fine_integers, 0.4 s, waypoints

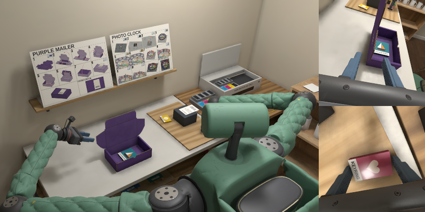R 682 -562 27, 9 -2 -100, -29 -96 0, 84. L 832 187 181, -2 -87 -50, -100 0 4, 45. Base. Camera -456 706 1285, 67 -50 -55, -58 -81 4
68207,-56216,2674,30946,-4632,1377,8434,83238,18679,18141,15901,-15540,8798,4495,0,0,0

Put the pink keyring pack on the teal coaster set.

68207,-56216,2674,30995,-4545,1376,7634,83210,18643,18106,15940,-15535,8838,4495,-5,-2,-3
